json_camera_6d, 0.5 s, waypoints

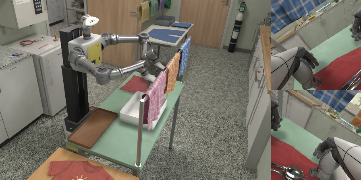R 140 -8 1913, 0 81 59, 92 23 -32, 40, tips 14 23 134, 24 79 135, 6 79 135, -11 79 131. L 220 -100 2072, -7 90 44, -92 -23 32, 39, tips 14 -23 134, 25 -78 136, 6 -79 135, -11 -79 131. Base. Camera 1847, 4 -86 -51
{"right": {"position": [0.140, -0.008, 1.913], "rotation": [0.396, -0.537, 0.745, 0.918, 0.235, -0.319], "gripper": 0.040, "thumb": [0.014, 0.023, 0.134], "index": [0.024, 0.079, 0.135], "middle": [0.006, 0.079, 0.135], "ring": [-0.011, 0.079, 0.131]}, "left": {"position": [0.220, -0.100, 2.072], "rotation": [-0.391, 0.379, -0.839, -0.917, -0.233, 0.323], "gripper": 0.039, "thumb": [0.014, -0.023, 0.134], "index": [0.025, -0.078, 0.136], "middle": [0.006, -0.079, 0.135], "ring": [-0.011, -0.079, 0.131]}, "base": [0.000, 0.000, 0.000]}

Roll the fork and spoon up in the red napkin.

{"right": {"position": [0.138, 0.033, 1.928], "rotation": [0.396, -0.505, 0.767, 0.918, 0.236, -0.319], "gripper": 0.040, "thumb": [0.014, 0.023, 0.134], "index": [0.024, 0.079, 0.135], "middle": [0.006, 0.079, 0.135], "ring": [-0.011, 0.079, 0.131]}, "left": {"position": [0.220, -0.059, 2.088], "rotation": [-0.393, 0.412, -0.822, -0.917, -0.233, 0.322], "gripper": 0.039, "thumb": [0.014, -0.023, 0.134], "index": [0.025, -0.079, 0.136], "middle": [0.006, -0.078, 0.135], "ring": [-0.011, -0.079, 0.131]}, "base": [0.000, 0.000, 0.000]}
